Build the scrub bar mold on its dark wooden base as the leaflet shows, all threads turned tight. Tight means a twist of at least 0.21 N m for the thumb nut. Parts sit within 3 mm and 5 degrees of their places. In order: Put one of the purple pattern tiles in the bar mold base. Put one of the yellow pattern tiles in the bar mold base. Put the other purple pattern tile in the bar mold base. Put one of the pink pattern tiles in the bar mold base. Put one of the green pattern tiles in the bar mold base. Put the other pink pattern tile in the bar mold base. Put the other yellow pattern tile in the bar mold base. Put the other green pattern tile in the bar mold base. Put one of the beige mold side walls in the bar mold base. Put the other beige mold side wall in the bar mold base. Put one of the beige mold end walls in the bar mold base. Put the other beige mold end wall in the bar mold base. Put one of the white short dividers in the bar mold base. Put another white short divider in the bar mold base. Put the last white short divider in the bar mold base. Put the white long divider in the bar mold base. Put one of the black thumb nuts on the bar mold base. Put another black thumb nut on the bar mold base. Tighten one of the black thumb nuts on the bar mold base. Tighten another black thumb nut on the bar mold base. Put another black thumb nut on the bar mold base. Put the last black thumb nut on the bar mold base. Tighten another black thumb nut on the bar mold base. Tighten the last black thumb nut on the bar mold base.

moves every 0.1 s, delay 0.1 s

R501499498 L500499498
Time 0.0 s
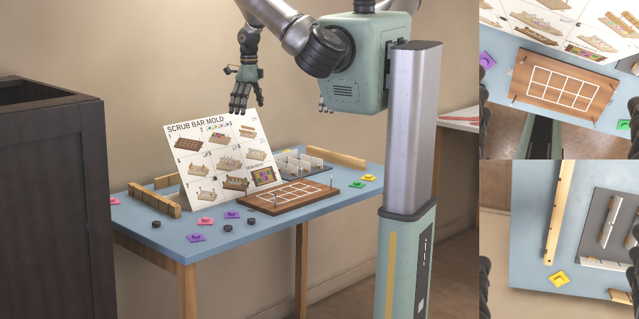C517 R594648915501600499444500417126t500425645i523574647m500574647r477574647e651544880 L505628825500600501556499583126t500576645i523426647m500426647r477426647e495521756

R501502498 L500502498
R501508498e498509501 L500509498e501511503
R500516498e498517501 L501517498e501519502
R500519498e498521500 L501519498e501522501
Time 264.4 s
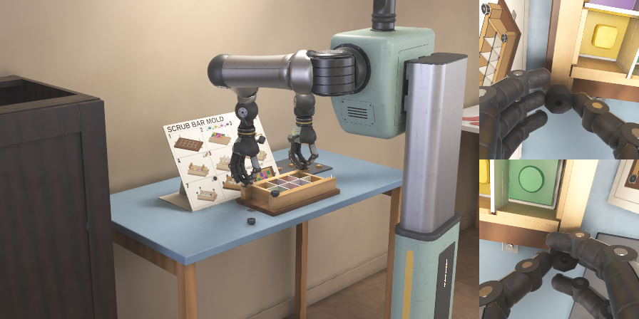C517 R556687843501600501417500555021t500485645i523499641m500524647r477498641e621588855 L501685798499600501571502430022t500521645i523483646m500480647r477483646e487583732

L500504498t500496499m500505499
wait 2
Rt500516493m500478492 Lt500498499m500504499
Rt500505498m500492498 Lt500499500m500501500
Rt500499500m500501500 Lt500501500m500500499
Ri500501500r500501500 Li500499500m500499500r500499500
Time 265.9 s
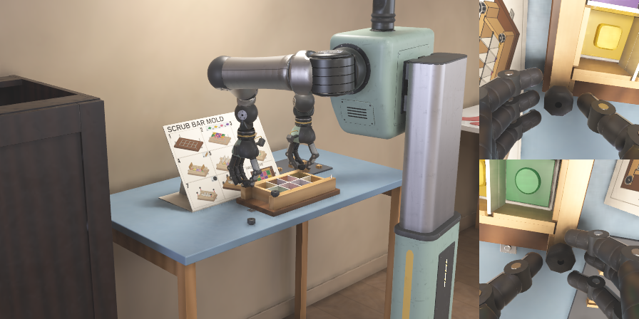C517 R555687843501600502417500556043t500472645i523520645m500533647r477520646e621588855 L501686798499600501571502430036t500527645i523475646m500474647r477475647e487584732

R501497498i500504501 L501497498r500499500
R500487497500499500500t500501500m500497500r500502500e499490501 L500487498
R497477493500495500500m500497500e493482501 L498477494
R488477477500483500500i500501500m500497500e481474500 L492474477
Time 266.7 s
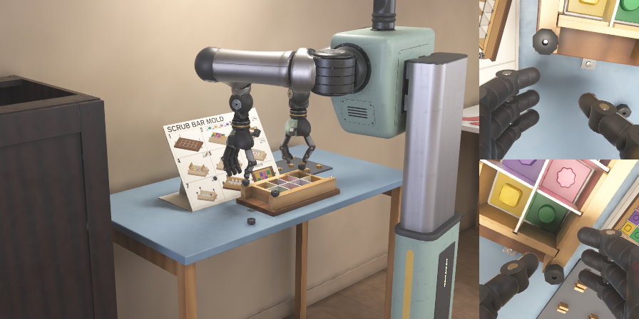C517 R547677829500600502402499519038t500472645i523526647m500528647r477526647e609575854 L495675784498600502571503430036t500527645i523474647m500474647r477474647e477576717

R480499460499456500500e464496488 L479497442
R483500462500457500500 L479499441499500499500
R482499463500457500500 L478500440
R482498464500456500500 L478500441
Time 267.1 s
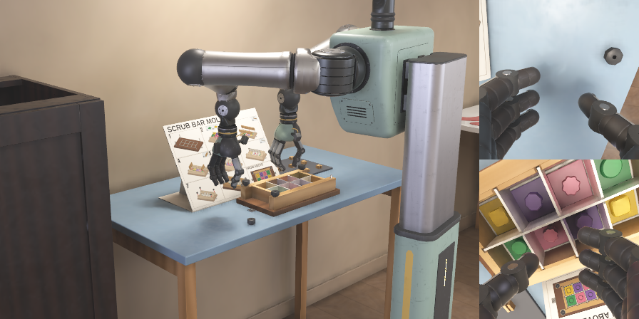C517 R538677812499600501411500455036t500472645i523526647m500526647r477526647e592574849 L485674758499600502571502430036t500527645i523474647m500474647r477474647e468574692

R482499464500456500500e466495479 L478500441499500500500
R483499465500457500500e467493478 L478499441e505495443
R484499466500456500500e469495477 L478499441
R483499466499456500500e469495474 L478498442
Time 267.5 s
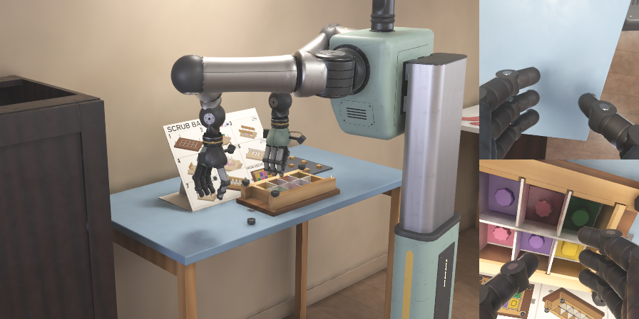C517 R528677795499600500465500406036t500472645i523526647m500526647r477526647e575571838 L473674729499600501571501430036t500527645i523474647m500474647r477474647e469573658

R484500466500456499500 L481500445499500499500
R483499466500456500500 L485499457
R483500465500456500500 L490499471
R482500465500457500500 L495499487
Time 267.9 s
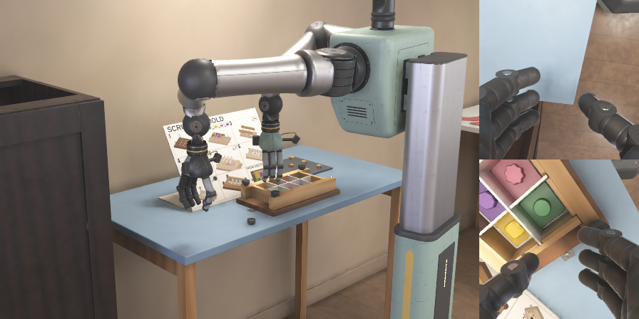C517 R520677779500600500530500405036t500472645i523526647m500526647r477526647e562569826 L465675708500600501571500430036t500527645i523474647m500474647r477474647e475574640

R482501463500456500500 L499499497
R480504459500456500500
R479508458500457501500
R480518458500458501500
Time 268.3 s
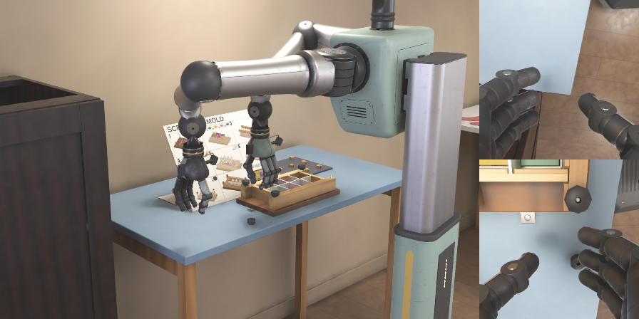C517 R511678763501600500582499443036t500472645i523526647m500526647r477526647e550568809 L463675706500600500571500430036t500527645i523474647m500474647r477474647e475574640

R482527462500462500500
R490528476500475500500e488523470 L502499500
R497524491500487501500e497526489
R501514500 Le499498500
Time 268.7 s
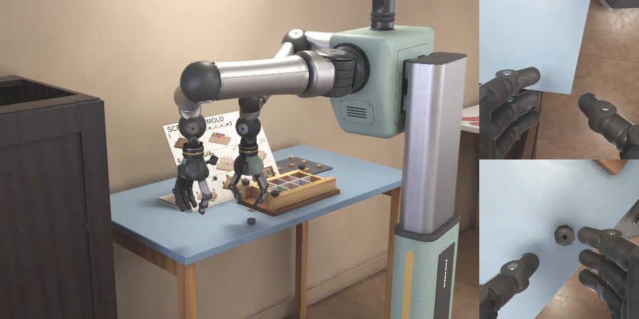C517 R504688750501600501599499484036t500472645i523526647m500526647r477526647e544574796 L463675705500600500571500430036t500527645i523474647m500474647r477474647e475574640

hold
hold
hold
R501499500
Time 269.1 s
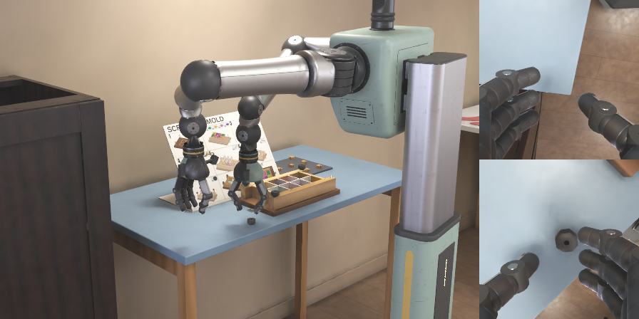C517 R504692750500600500599500488036t500472645i523526647m500526647r477526647e544578796 L464674706500600500571500430036t500527645i523474647m500474647r477474647e475574640

hold
L502498502
R502500502
hold
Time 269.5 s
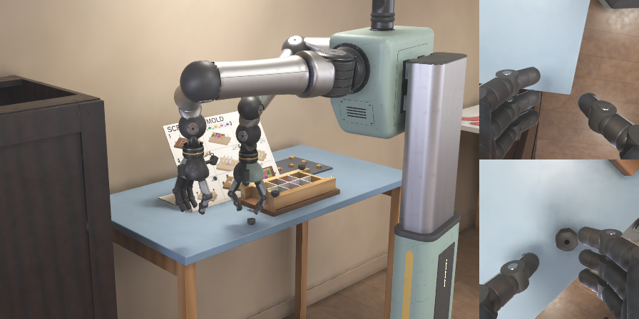C517 R504692750500600500599500488036t500472645i523526647m500526647r477526647e544578796 L464675706500600500571500430036t500527645i523474647m500474647r477474647e475574640

R502499501 L502499500
hold
hold
R506509500499497500500e501513503
R509519499499494500500e503526505
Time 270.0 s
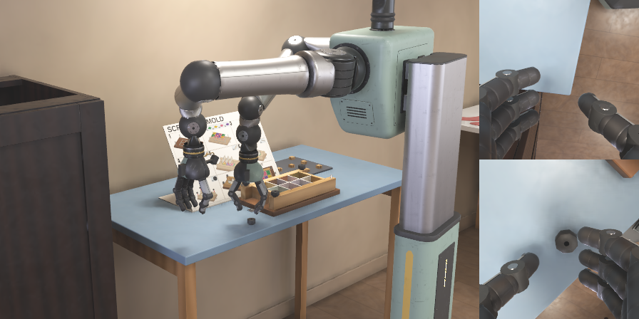C517 R504692750500600500599500489036t500472645i523526647m500526647r477526647e545579797 L464674706500600500571500430036t500527645i523474647m500474647r477474647e475574640

R507523500e503530502
R503520500e503526499
R502512500e502516499
Re500506498
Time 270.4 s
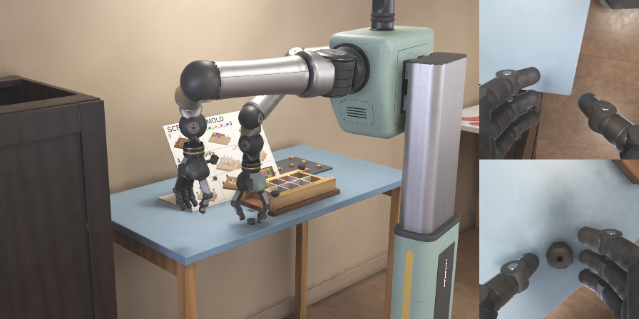C517 R506701750501600499600499493036t500472645i523526647m500526647r477526647e546588798 L464674706500600500571500430036t500527645i523474647m500474647r477474647e475574640

hold
hold
hold
hold
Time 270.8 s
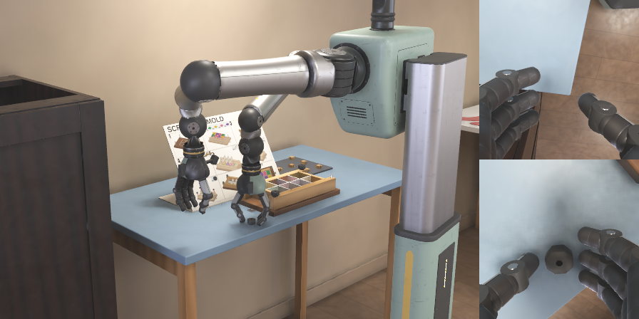C517 R506702750500600500600500493036t500472645i523526647m500526647r477526647e546590798 L464674706500600500571500430036t500527645i523474647m500474647r477474647e475574640

Rt500503500i500496500m500496500r500497500
Rt500505500i500495500m500495500r500495500
Ri500495500m500495500
Rt500505500i500495500m500495500r500495500
Rt500504500m500496500r500496500
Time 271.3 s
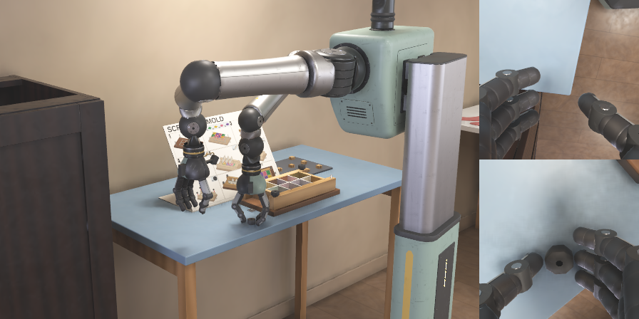C517 R506702750500600500600500493026t500477645i523520647m500521647r477521647e546590798 L464674706500600500571500430036t500527645i523474647m500474647r477474647e475574640

Rt500503499m500498499r500498499
Rt500510496i500495498m500494498r500495498
Rt500517494i500492497m500490497r500492498
R502493500500499500500m500490497r500493498 L503496505
R502480501500497500500t500513496i500495499m500487496r500495499 L507490514
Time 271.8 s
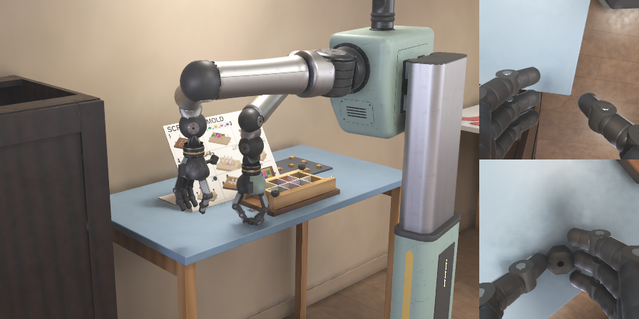C517 R506701750501600500600499493020t500483643i523513645m500521647r477514645e546589798 L464674706500600500571500430036t500527645i523474647m500474647r477474647e475574641

R505465505500492500500t500508498m500487497 L512487528
R512453511500486501500t500504499i500500501m500488497r500500501 L518488544
R522452520500480500500t500501500i500502501m500489497r500503501 L522492555
R533460530500476500500t500499500i500504501m500491497r500504501 L524495558500501500500e486495559
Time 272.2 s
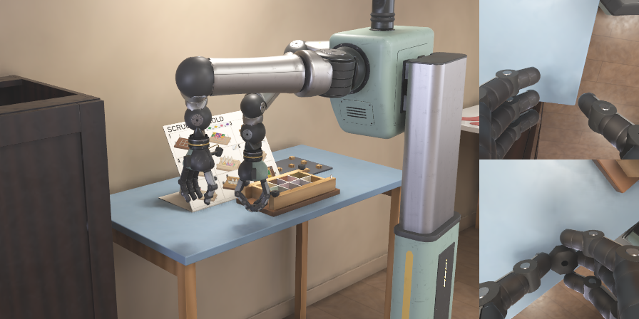C517 R508688752500600500600500505020t500484643i523510644m500523648r477511644e547580804 L468670717500600500571500430036t500527645i523474647m500474647r477474647e471572650

R541471537500473500500t500499500i500504501r500504501 L524498559
R545483541500470499500m500493498 L523498558
R547492542500468499500t500501500i500502501r500502501 L524499558
R547497542500467500500m500493499 L524499557500501500500e504492563
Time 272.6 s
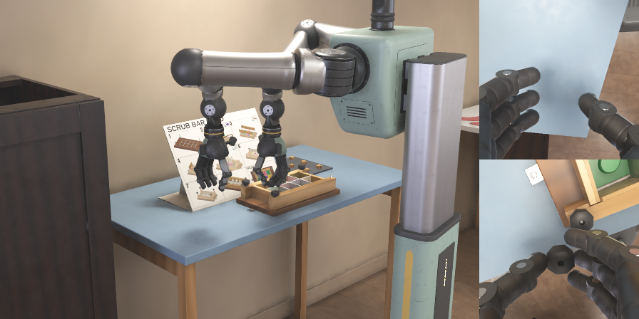C517 R527675769500600500587500549022t500480644i523514646m500520647r477515646e562564826 L479669746500600500571500429036t500527645i523474647m500474647r477474647e467572683

R548500543501466500500t500503499m500493498 L524499557e510489565
R548500544501466499500m500495499 L523498558e514495561
R548500544500466499500t500503499 L524499558e518503559
R547499543500467499500t500502500e557499537 L524500558e521505558
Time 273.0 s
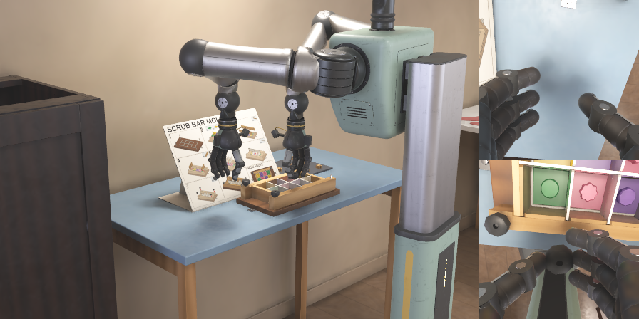C517 R547675787500600500552500585022t500480645i523515646m500519647r477516646e581559841 L489669771500600500570499429036t500527645i523474647m500474647r477474647e473569709

R547499542500469500500t500501500i500501500m500496499r500501500e566514537 L523502556e527507554
R548501543500471500500e580527536 L522505554e530509551
R547503543501474500500e581523526 L518509542
R546505542501477499500m500497499e580517516 L511514524
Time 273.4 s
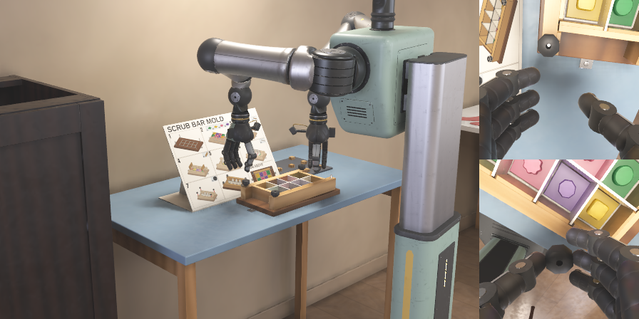C517 R565675803500600499515501599022t500479645i523516646m500519647r477516646e605565853 L498671792500600499570499429036t500527645i523474647m500474647r477474647e482571726

R536507532501483499500e565517507 L504513508
R521512518501490499500 L500507500
R509512507501495499500m500496499
R502506502
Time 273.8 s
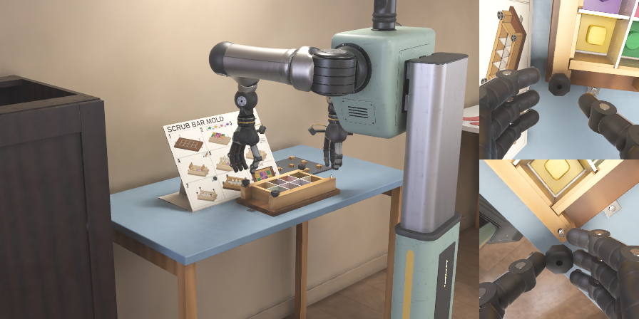C517 R582680818500600500489501599023t500479645i523516646m500520647r477517646e633573856 L502676799500600500570500429036t500527645i523474647m500474647r477474647e487575733

hold
hold
hold
hold
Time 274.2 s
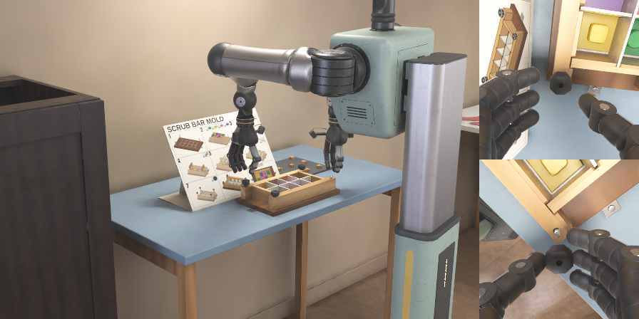C517 R582681818501600500488500599022t500479645i523516646m500519647r477517646e633573856 L501676799500600500570500429036t500527645i523474647m500474647r477474647e487575733

hold
R499499497 L499499497
R498499496 L499499496
R499499497500500501500
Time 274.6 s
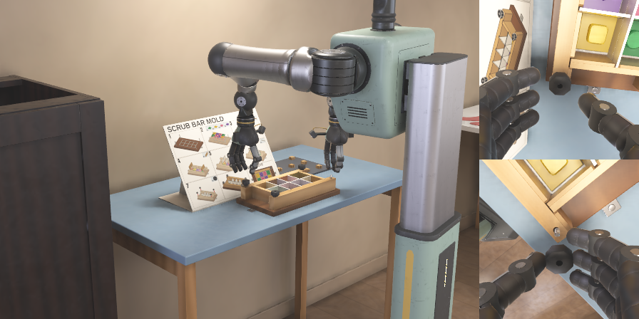C517 R581681818501600500488500599022t500479645i523516646m500519647r477517646e632573856 L501676799500600500570500429036t500527645i523474647m500474647r477474647e487575733

hold
hold
R500499498 L500501499500501500500
R494502497500500499500 L501510498
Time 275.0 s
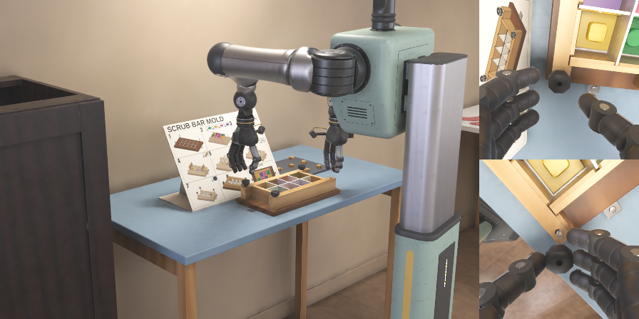C517 R581681817500600500488500599022t500479645i523516646m500519647r477517646e633573856 L501676799500600500570500428036t500527645i523474647m500474647r477474647e487575733

R488506497501500498500 L502519497
R490507498 L501522498
R497505498 L500519499
R501504499 L501510498
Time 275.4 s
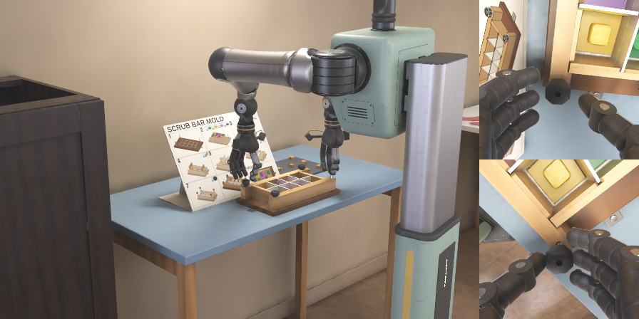C517 R578683817502600501488500599022t500479645i523516646m500519647r477517646e626574856 L501684799500600500569500428036t500527645i523474647m500474647r477474647e488581734

R502504499 L502502498
R501505498
R500505498
R500503498
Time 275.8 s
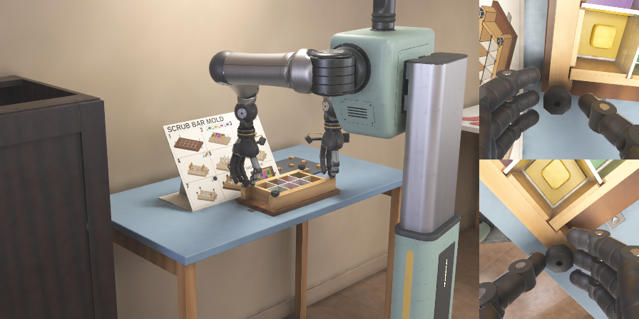C517 R578685817502600501488500599023t500479645i523516646m500520647r477517646e626576856 L502685799500600500569500428036t500527645i523474647m500474647r477474647e488581734

hold
R501500498
hold
R500500498500504500500t500502499m500495498 Lt500498500i500502500m500502500r500502500
R500499497500524500500t500507498i500497500m500492498r500497500 L500499498500502500500t500495500i500506500m500506500r500506500
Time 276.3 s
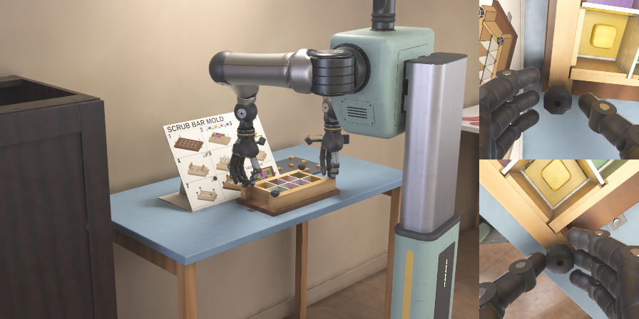C517 R578686817501600501488500599023t500479645i523516646m500520647r477517646e626576856 L501685798500600500569500428036t500527645i523474647m500474647r477474647e488581734

R500499497500545500500t500511496i500495499m500490497r500495499 L500499498500503500500t500495500
R500499497499555500500t500514495i500494498m500488496r500494498e502501501 L500499499500503500500t500495500i500506500m500506500r500506500
R500499498499557500500t500511496 L501499499500504500500t500495500i500505500m500506500r500505500
R500499499500557500500t500508497m500489497 L501499498501504500500t500497499i500502499m500502499r500502499
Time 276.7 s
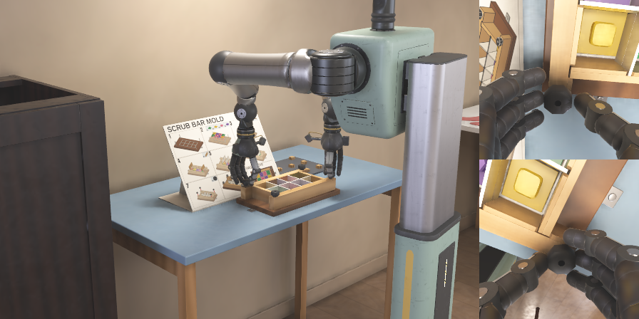C517 R578686817502600499552500586020t500482644i523511645m500521647r477512645e627577856 L501685799500600500566500425025t500522645i523480647m500479647r477480647e488581734

R500499499500557500500t500506498i500501500r500501500 L501499498501503500500t500490496i500505498m500506498r500505498
R500499499500557500500t500505499i500502501m500490498r500502501e504502501 L500499498500503500500t500482493i500508497m500511496r500508497
R501499499500557500500t500504499 L500499498500507500500t500481492i500509497m500513496r500509497
R501499499500557500500m500491498 L500499499500526500500t500481492i500508497m500515495r500508497e505490505
